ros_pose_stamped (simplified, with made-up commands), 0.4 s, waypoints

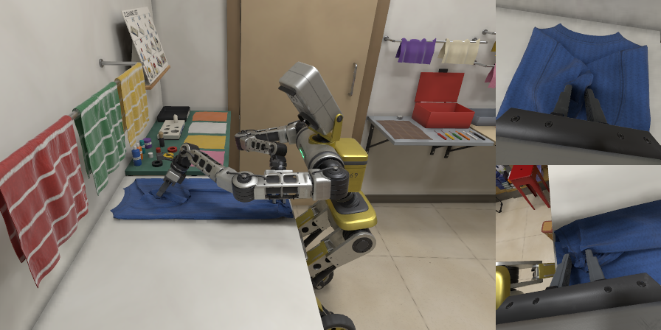R 205 88 806, 2 67 -74, 100 -2 0, 28. L 673 23 816, 59 10 -80, -2 -99 -14, 26. Base. Camera 398 1110 1526, -6 -88 -48, -100 5 2
right_pose: {position: {x: 0.2050, y: 0.0877, z: 0.8063}, orientation: {x: -0.666, y: -0.654, z: -0.258, w: 0.250}}
right_gripper: {position: 0.0279}
left_pose: {position: {x: 0.6732, y: 0.0230, z: 0.8155}, orientation: {x: -0.949, y: 0.032, z: -0.308, w: 0.061}}
left_gripper: {position: 0.0262}
base: {forward: 0.0000, left: 0.0000, turn_left: 0.000}

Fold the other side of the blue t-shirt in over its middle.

right_pose: {position: {x: 0.1989, y: 0.0837, z: 0.8233}, orientation: {x: -0.666, y: -0.654, z: -0.258, w: 0.250}}
left_pose: {position: {x: 0.6722, y: 0.0175, z: 0.8402}, orientation: {x: -0.952, y: 0.019, z: -0.304, w: 0.019}}
